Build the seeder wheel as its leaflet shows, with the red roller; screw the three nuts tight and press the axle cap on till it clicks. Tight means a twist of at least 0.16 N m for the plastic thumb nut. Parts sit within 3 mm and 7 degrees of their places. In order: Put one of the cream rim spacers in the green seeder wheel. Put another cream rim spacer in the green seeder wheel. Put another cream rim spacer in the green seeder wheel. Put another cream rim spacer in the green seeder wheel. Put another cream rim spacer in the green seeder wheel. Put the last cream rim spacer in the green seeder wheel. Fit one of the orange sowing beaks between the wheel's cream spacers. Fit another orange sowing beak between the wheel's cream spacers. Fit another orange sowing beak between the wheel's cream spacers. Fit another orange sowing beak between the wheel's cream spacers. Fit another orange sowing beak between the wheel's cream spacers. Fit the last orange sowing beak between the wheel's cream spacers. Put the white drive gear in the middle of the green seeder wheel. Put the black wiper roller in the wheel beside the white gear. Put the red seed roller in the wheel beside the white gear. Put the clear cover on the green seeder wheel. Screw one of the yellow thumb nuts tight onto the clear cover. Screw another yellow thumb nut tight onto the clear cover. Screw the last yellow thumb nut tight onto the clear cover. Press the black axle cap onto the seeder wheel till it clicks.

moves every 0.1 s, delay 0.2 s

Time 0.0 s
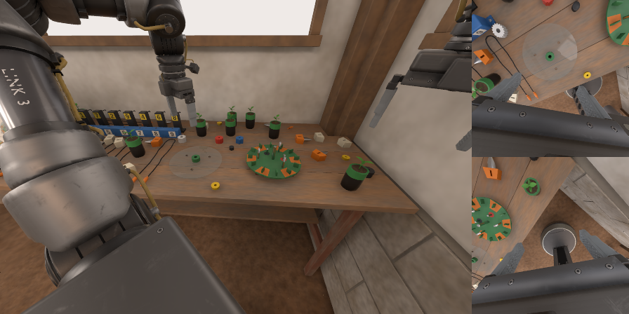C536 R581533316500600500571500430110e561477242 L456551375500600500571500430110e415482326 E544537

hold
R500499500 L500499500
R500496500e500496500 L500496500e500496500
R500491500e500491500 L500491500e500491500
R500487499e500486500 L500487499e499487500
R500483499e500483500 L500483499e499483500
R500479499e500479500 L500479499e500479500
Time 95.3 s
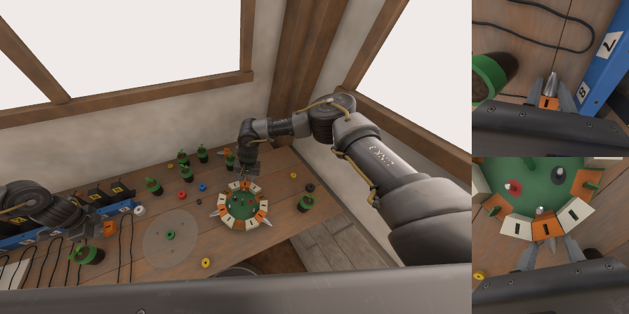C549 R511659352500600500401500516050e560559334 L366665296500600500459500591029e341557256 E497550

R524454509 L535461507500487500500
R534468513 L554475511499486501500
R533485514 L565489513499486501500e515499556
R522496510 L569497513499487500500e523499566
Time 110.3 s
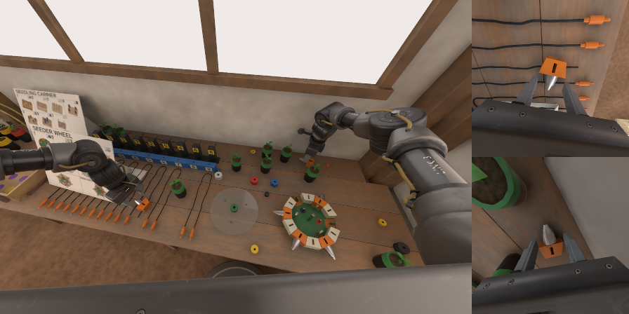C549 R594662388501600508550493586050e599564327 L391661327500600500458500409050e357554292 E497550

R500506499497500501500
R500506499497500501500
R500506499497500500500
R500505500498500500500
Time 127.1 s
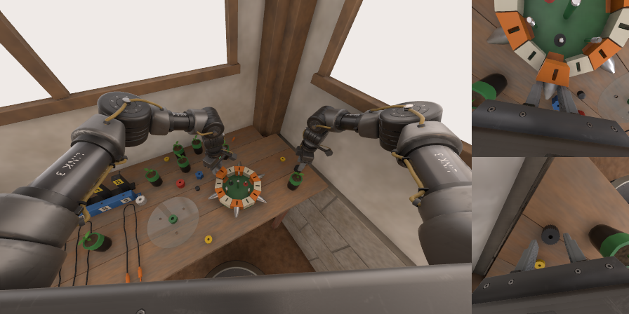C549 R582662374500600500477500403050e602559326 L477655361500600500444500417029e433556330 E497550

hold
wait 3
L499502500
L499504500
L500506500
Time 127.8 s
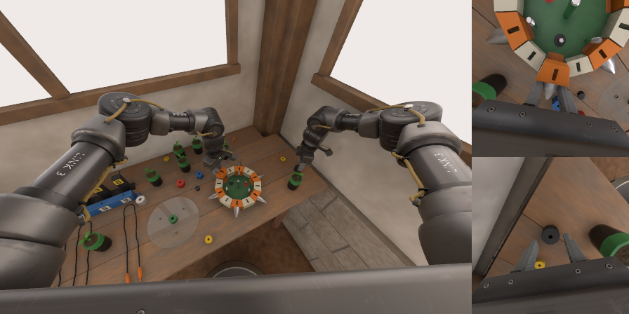C549 R582662374500600500477500403050e602559326 L477655361500600500444500417029e433556330 E497550

L500506500
L500506500
L500505500
L500505500
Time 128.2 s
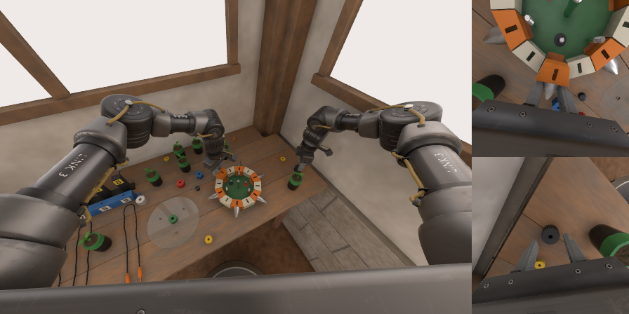C549 R582662374500600500477500403050e602559326 L477657361500600500444500417029e434557329 E497550

L500506499
L500506499
L500506500
L499505501
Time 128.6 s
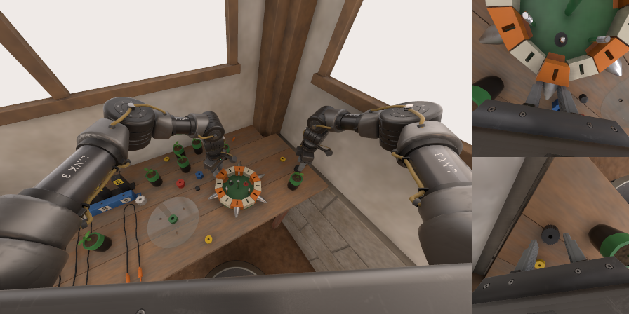C549 R582662374500600500477500403050e602559326 L477659361500600500444500417029e434559329 E497550

L499506500
L499506500
L500506500
hold
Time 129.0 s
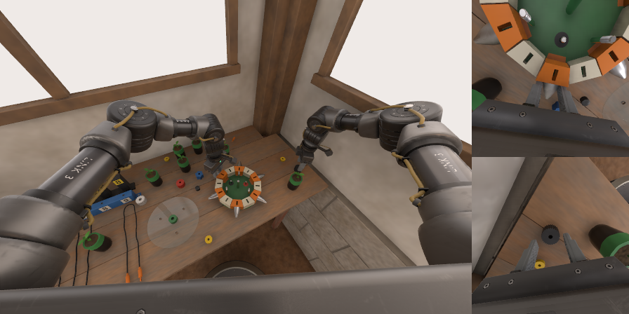C549 R582662374500600500477500403050e602559326 L477662361500600500444500417029e435561329 E497550

hold
hold
L499500500500500500521
hold
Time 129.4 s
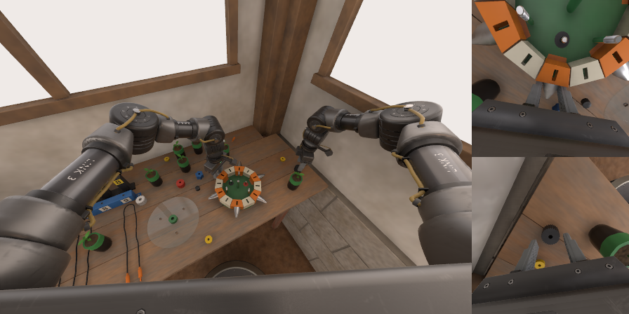C549 R582662374500600500477500403050e602559326 L477663361500600500444500417029e435562329 E497550

hold
hold
L500498499
L500489499
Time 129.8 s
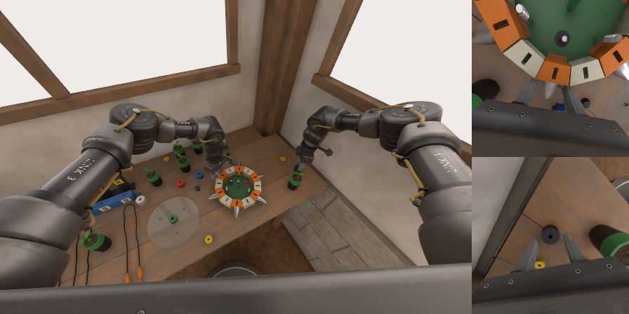C549 R582661374500600500477500403050e602559326 L477663361500600500444500417050e435562329 E497550

L498479499
L485472495e478476502
L468471488e461473501
L450480482e445477496
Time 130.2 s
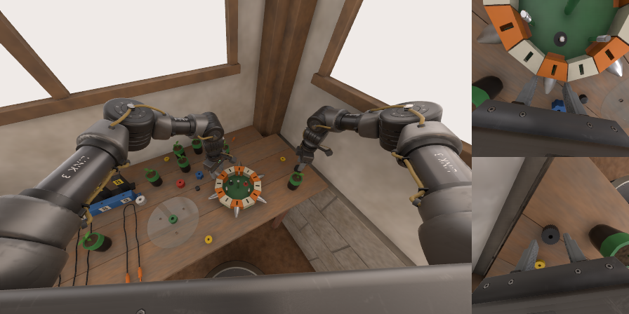C549 R582662374500600500477500403050e602559326 L476658361500600500444500417050e434559329 E497550

L439491478
L432499475
L432500475
L433500475
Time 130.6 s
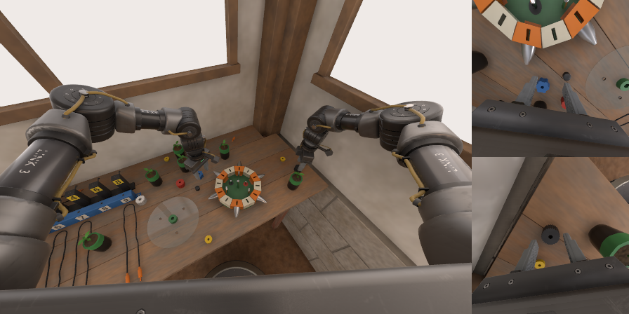C549 R582661374500600500477500403050e602559326 L460651355500600501444501417050e414550328 E497550

L434500475
Re500499500 L434500475500499501500e445493470
L434500475e447492466
L434500476
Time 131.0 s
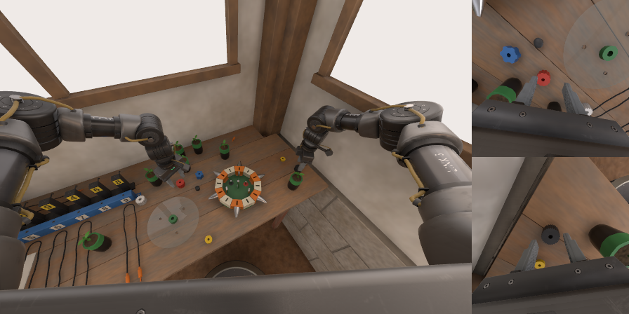C549 R582661374500600500477500403050e602559326 L430651344500600501444501417050e389549319 E497550

L435501476499500500500e450505457
L437504477e453509456
L444510479e464510461
L460518485e479508474
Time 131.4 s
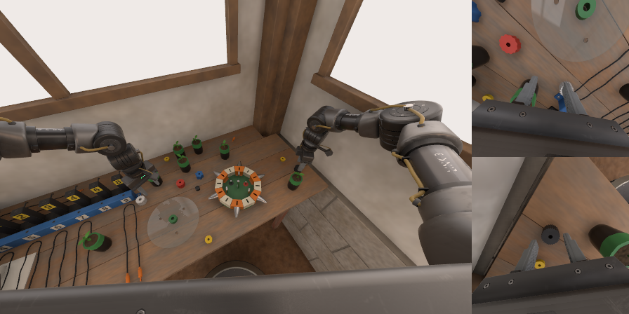C549 R582661374500600500477500403050e602559326 L404651335500600500445501416050e368548304 E497550

L479522492e493511491
L494520498
R501501500 L499515499
L500507500
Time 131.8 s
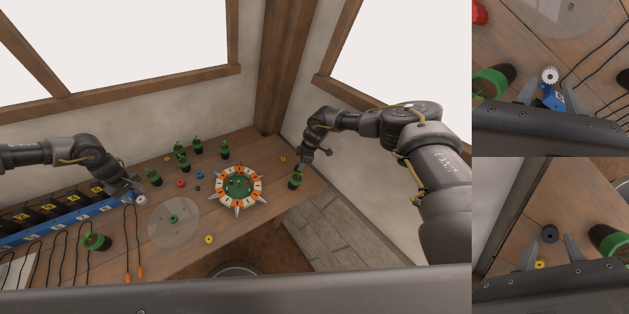C549 R582661374500600500477500403050e603559326 L390659330500600500445500417050e358552293 E497550

hold
L500500500
hold
hold
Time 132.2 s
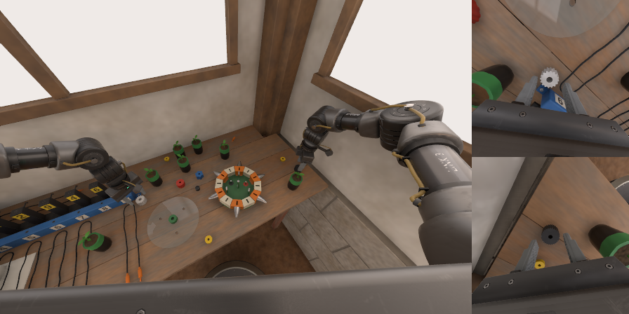C549 R582661374500600500477500403050e603559326 L390661330500600500445500416050e359554293 E497550

hold
hold
hold
L501507500
L503515501
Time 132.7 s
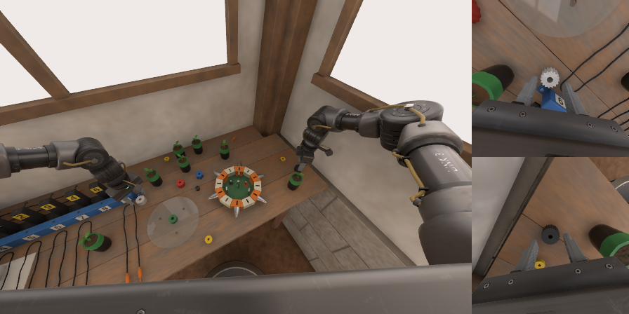C549 R582661374500600500477500403050e603559326 L390661330500600500445500416050e359554293 E497550

L503520501500501500500
L501519500
L500512500
L500505499
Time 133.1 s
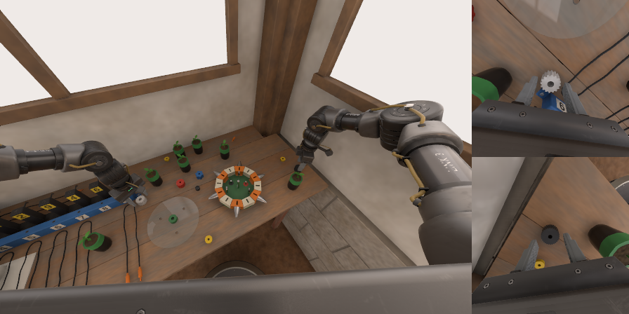C549 R582661374500600500477500403050e603559326 L391666330500600500445500417050e360557295 E497550

hold
hold
hold
L500500500500500500460
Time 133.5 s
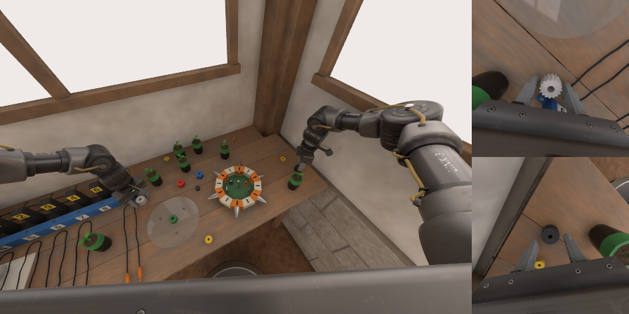C549 R582661374500600500477500403050e603559326 L391669330500600500444500417050e361559295 E497550

L500500500500500500460
L500500500500500500460
L500499500500500500460
L500499500500500500490
L500499500500500500490
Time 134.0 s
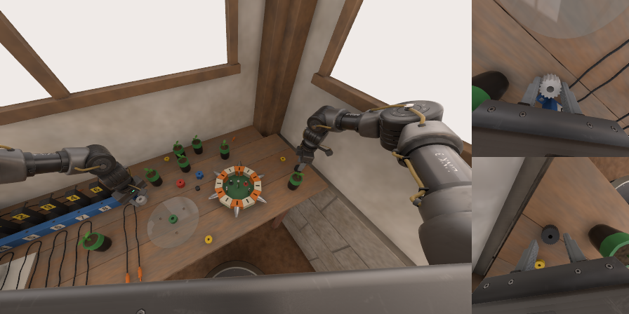C549 R582661374500600500477500403050e603559326 L391669330500600500444500417039e361559295 E497550

L500495500500500500490
L500486500
L500471500
L500456500
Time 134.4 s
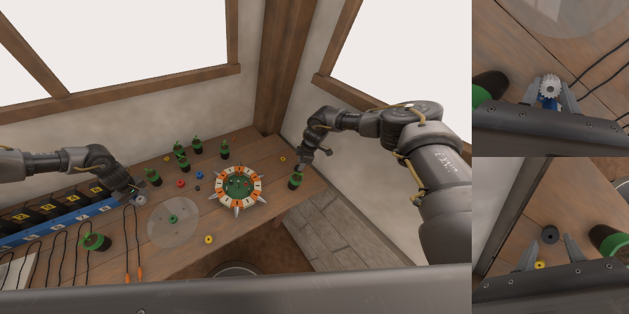C549 R582661374500600500477500403050e603559326 L391669330500600500444500417038e361559295 E497550

Re500499500 L506447500e494468494
L516443501
L532453504499500500500
L549471507
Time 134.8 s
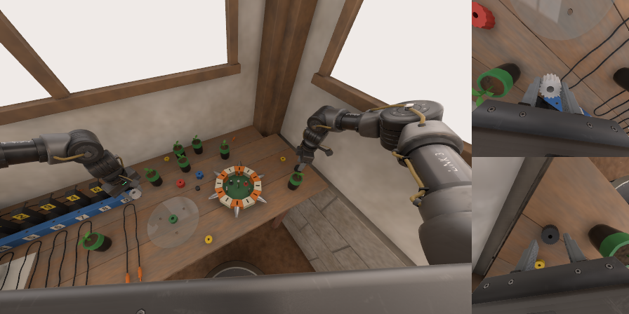C549 R582661374500600500477500403050e603558326 L392651330500600501444501417038e358550292 E497550

L562489509
L567497510e543498543
L567499509e548498542
L567500508e550500539
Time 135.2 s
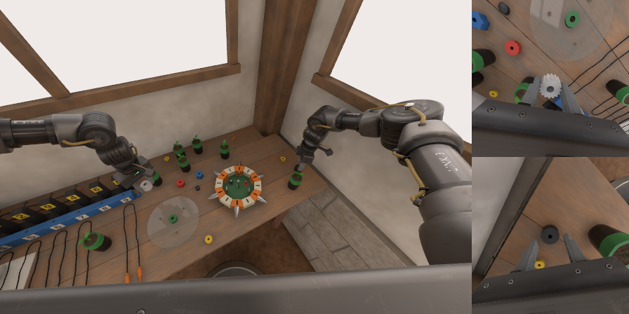C549 R582661374500600500477500403050e603558326 L412640333500600500444500417038e365543301 E497550

L567500508e554502536
L566500508500499500500
L566499509
L566500509
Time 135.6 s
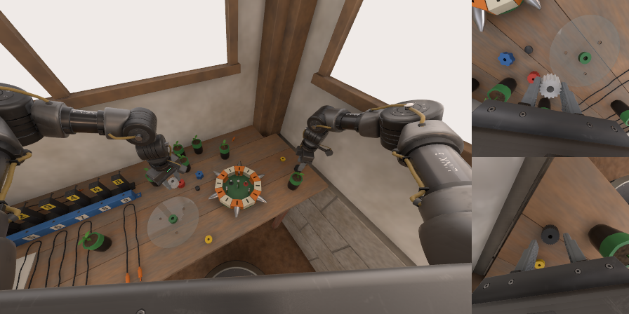C549 R582661374500600500477500403050e603558326 L438640336500600500444500417038e385543317 E497550

L567500509
L566500509e562503516
L566499508e563502512
L565499508e562501508
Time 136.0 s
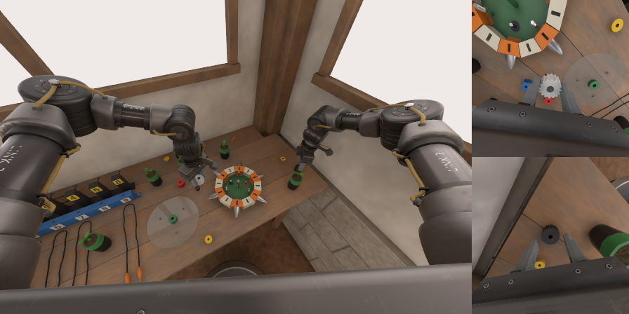C549 R582661374500600500477500403050e602558326 L464640340500600500445499416038e408545326 E497550

L564500508
L561503508
L549505506
L532510505
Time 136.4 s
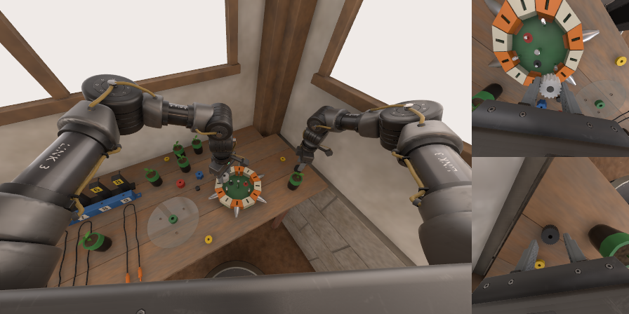C549 R582661374500600500477500403050e602559326 L490641343499600499445499416038e434546330 E497550

L516513502
L505513501
L500509500
hold
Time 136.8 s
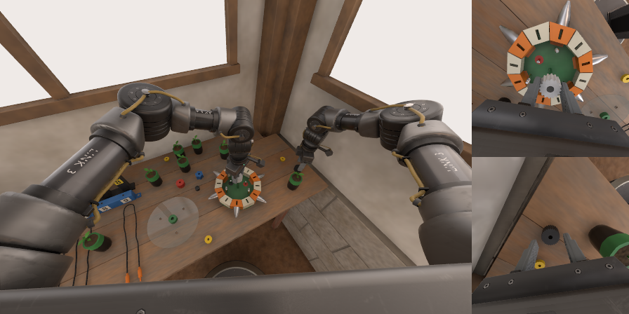C549 R581661374500600500477500403050e602559326 L502645344500600500445499416038e448550329 E497550

hold
hold
hold
hold
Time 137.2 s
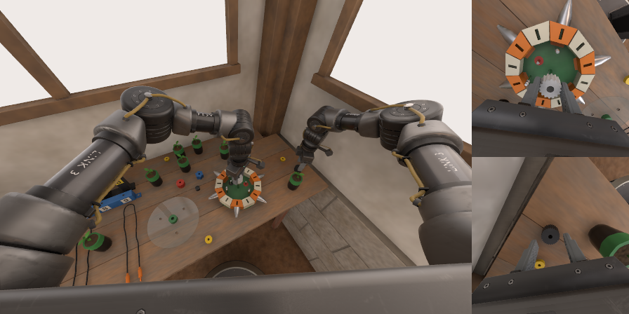C549 R582661374500600500477500403050e602559326 L502647344500600500445500416038e449552328 E497550

R500501500 L500501500
R501503499 L500503500
R501505499500501501500 L500505500
R502506499 L500506500
R501506500 L500505500
R500505500 L500505500
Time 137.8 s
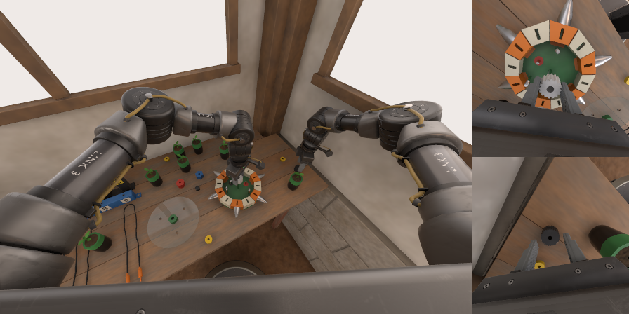C549 R582662374500600500476500403050e603559326 L502648344500600500445500416038e449552328 E497550

R499505500 L500505500
R499506500 L500506500
R500506500 L500506500
R500506500 L500506500
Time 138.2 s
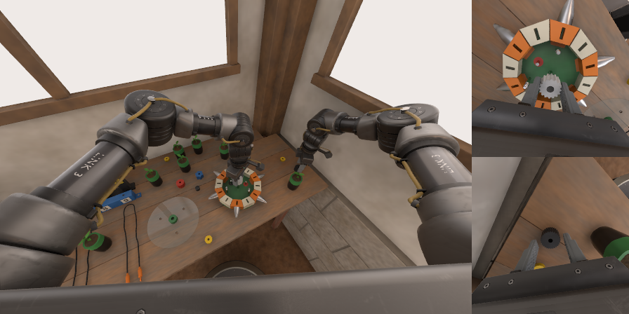C549 R582665374499600500476500403050e602561326 L502650344500600500445500416038e450554328 E497550

R500505500 L500505500
R500505499 L500505500
R500505500 L500504500
R500506500
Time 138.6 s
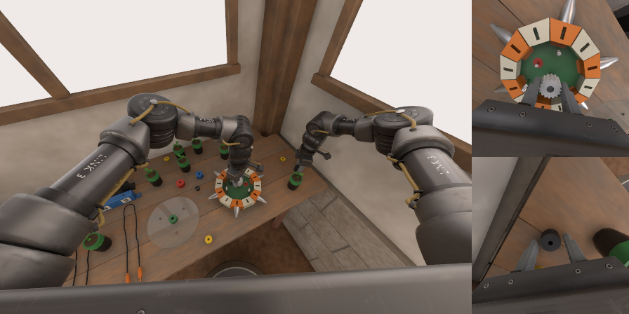C549 R582667374499600500476500403050e601563326 L502652344500600500445500416038e450556328 E497550

R500505500
hold
R500500500
hold
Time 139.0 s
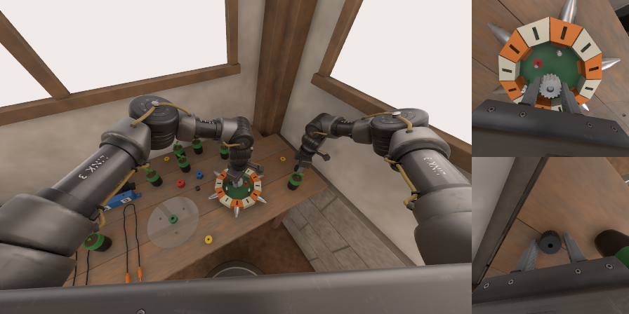C549 R582669374499600500476500403050e601564326 L502653344500600500445500416038e450557328 E497550

hold
L500506500
L500512500
L500517500
L500517500
L500514499
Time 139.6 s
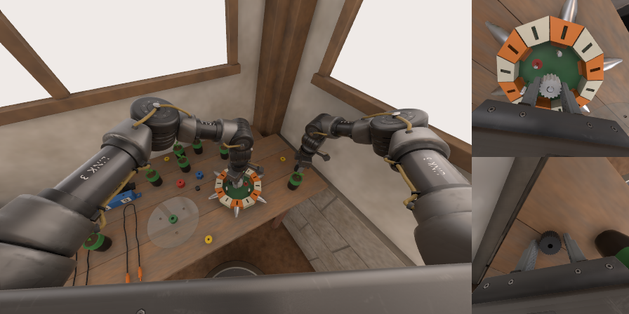C549 R582669374499600500476500403050e601564326 L502655345500600500445500416038e451558328 E497550

L500511499
L500508500
L499506500
hold
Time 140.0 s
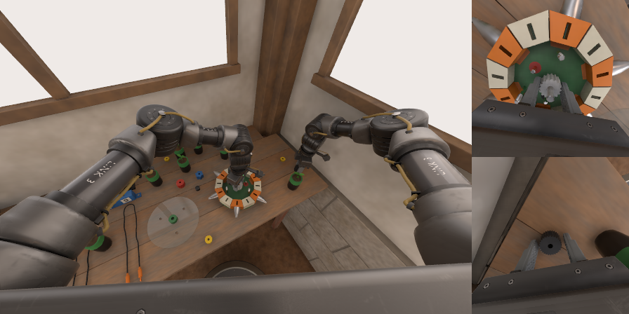C549 R582669374499600500476500403050e601564326 L502661344500600500445500416038e452562327 E497550

hold
hold
R500500500500500500460 L500500500500500499512
R500500500500500500460
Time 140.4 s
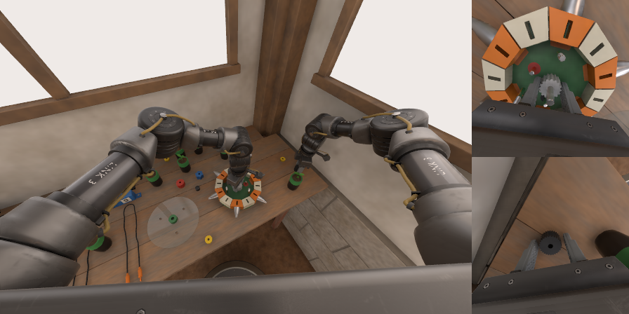C549 R582669374499600500476500403050e601564326 L502663344500600500445500416038e452564327 E497550

R500500500500500500460
R500500500500500500490
R500498499500500500490 L500498500
R500490499500500499490 L500489500
R500478500 L498479500500499500500e495481503
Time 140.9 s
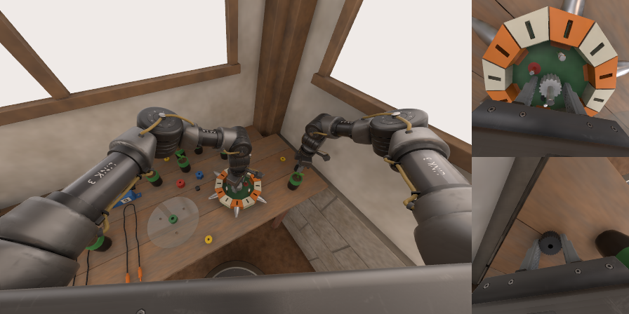C549 R582669374499600500476500403038e601564326 L502663344501600500445500416050e451564327 E497550

R498461500 L488468501500495500500e485475506
R494450498 L474464502500491500500
R477451493 L455474504500489500500
R458461488 L440487506500488500500
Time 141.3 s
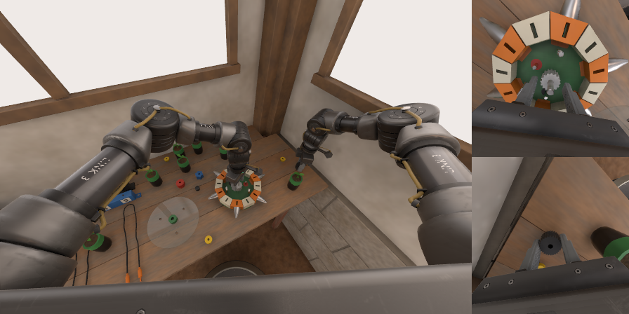C549 R582662373500600500476500403038e603559326 L500656344501600500447500415050e448558328 E497550

R442477485 L430498507500488500500
R436491484 L429500507500488500500e439495496
R434499482499499500500 L430501507499488500500
R434500481 L431499507499489500500
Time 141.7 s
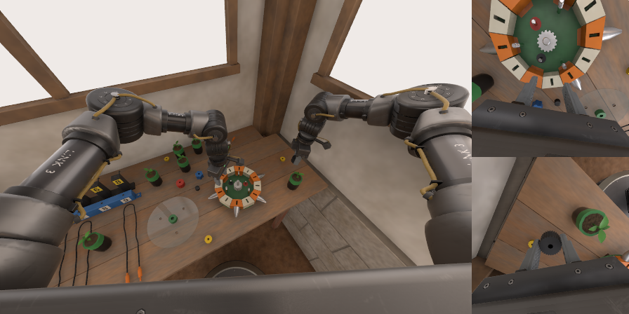C549 R569646370500600501476501403038e602549327 L479648347501600501461501408050e427553330 E497550

R435500482 L432500506500489500500
R434500482 L433501506500488500500
R433500482 L438510506500488500500
R433500481 L448519505500488500500e468507485
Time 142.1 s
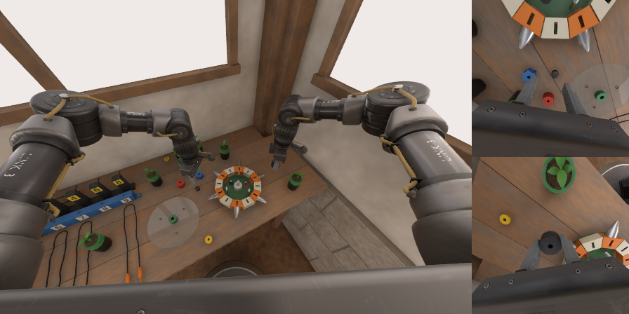C549 R543646363500600500477500403038e587551332 L452649349501600500476500403050e403552325 E497550

R434500482e444501504 L467526503500491501500e484514492
R436501483e444503501 L486525501500494501500e495515496
R440503484e444505499 L498520500
R445509484 L500514500
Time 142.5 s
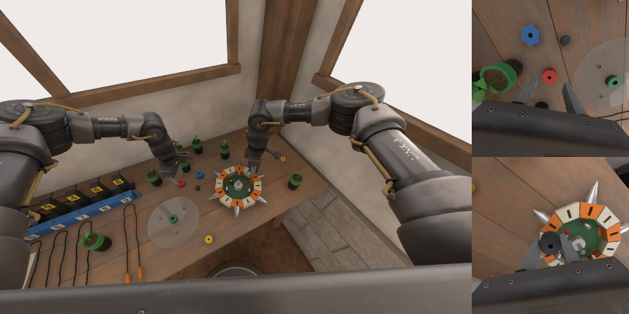C549 R517646356501600500477500403038e568552335 L432655352501600500491500400050e390554319 E497550

R462514489501499500500
R480519494 L500502499
R494518498 L501500500
R499514500500500501500
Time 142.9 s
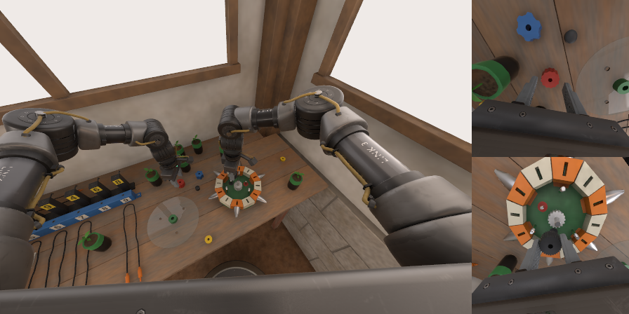C549 R495649350501600500477500403038e548555334 L431661352500600500494500400050e391559319 E497550

R501507500
hold
hold
hold
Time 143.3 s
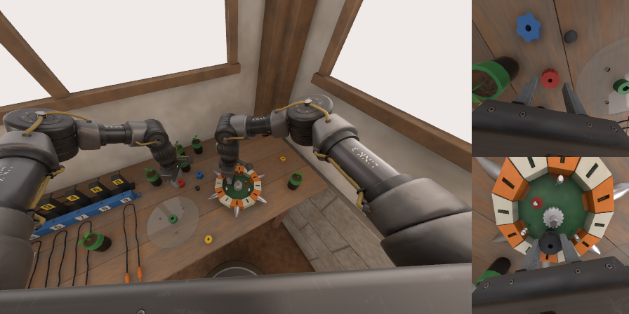C549 R493654350500600500477500403038e545559333 L431661352500600500494500400050e391559319 E497550

hold
hold
hold
R500500500
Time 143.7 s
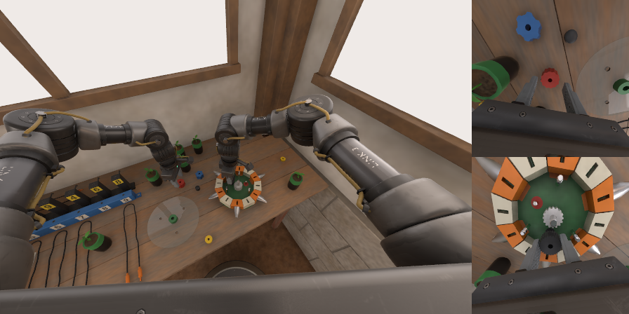C549 R493654350500600500477500403038e545559333 L431661352500600500494500400050e391559319 E497550

R500502500 L500502500500499500500
R501505500 L501504501
R501506500 L501506501
R501506501 L501506501
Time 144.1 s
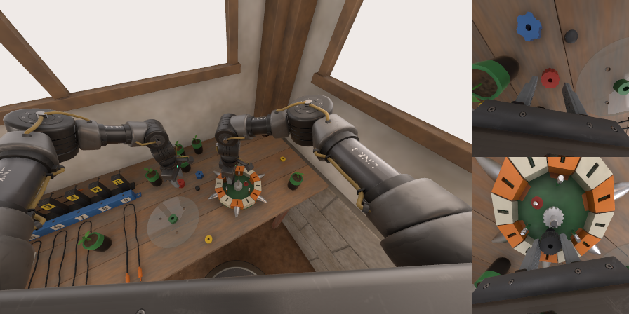C549 R493655350500600500477500403038e545559333 L431662352500600500494500400050e391559319 E497550

R500506500 L500506499
R500506499 L500505499
R500507500 L500505499
R500506500 L500506500
